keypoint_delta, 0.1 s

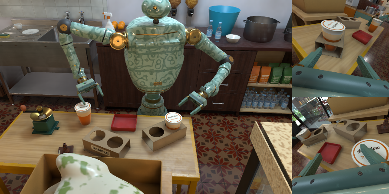R -320 776 1115, 53 43 -73, -84 18 -51, 108. L 244 830 1078, -79 36 -50, -54 -1 84, 98. Base. Camera 936, 0 57 82, 100 0 0

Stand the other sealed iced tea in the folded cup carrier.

R459491502471548485455513507 L500500500 B500500500
